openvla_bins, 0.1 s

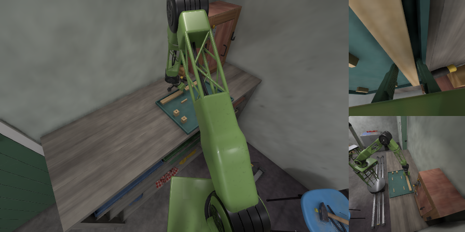R 74 -210 1140, 39 28 88, -64 -61 48, 45. Base. Camera 785, 0 -62 -78

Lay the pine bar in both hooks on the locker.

128 128 128 128 128 128 11 128 128 128
